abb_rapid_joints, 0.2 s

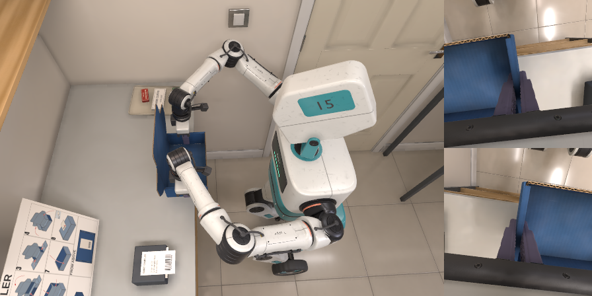R joints 116 42 -105 96 -71 91 -127, 471 -209 939, 0 0 -100, 2 100 0, 9. L joints 113 13 -101 80 -67 88 -116, 476 26 939, 0 0 -100, 2 100 0, 9. Torso joints 258. Base. Camera 395 484 2005, -5 -51 -86, -100 8 1
T_ROB_R: MoveAbsJ [116.1,41.9,-104.7,95.9,-70.6,91.1,-127.0], vmax, fine, tool0;
T_ROB_R: g_MoveTo 8.7;
T_ROB_L: MoveAbsJ [113.1,12.8,-101.4,80.4,-66.6,88.2,-116.4], vmax, fine, tool0;
T_ROB_L: g_MoveTo 8.7;
Set_torso [257.6];
Set_base [0.0,0.0,0.0];

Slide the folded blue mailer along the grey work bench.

T_ROB_R: MoveAbsJ [115.8,41.6,-104.8,95.2,-70.6,91.1,-127.3], vmax, fine, tool0;
T_ROB_R: g_MoveTo 0.5;
T_ROB_L: MoveAbsJ [112.9,12.5,-101.4,79.7,-66.6,88.3,-116.9], vmax, fine, tool0;
T_ROB_L: g_MoveTo 0.5;
Set_base [15.7,0.0,-0.5];
